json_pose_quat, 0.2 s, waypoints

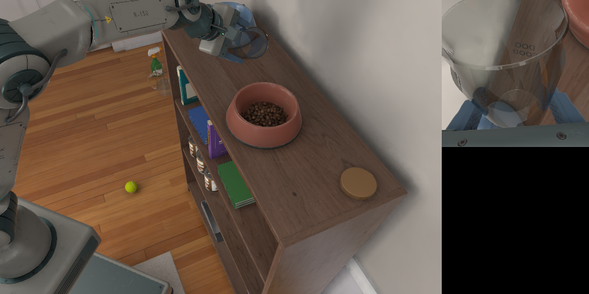R 657 -339 745, 60 -44 -67, -71 9 -69, 72. Camera -38 -557 1280, 56 23 -80, 37 -93 -1
{"arm": {"position": [0.657, -0.339, 0.745], "rotation": [0.117, -0.551, 0.730, -0.387], "gripper": 0.072}}

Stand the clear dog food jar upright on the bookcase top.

{"arm": {"position": [0.653, -0.328, 0.740], "rotation": [0.054, -0.593, 0.701, -0.391], "gripper": 0.062}}
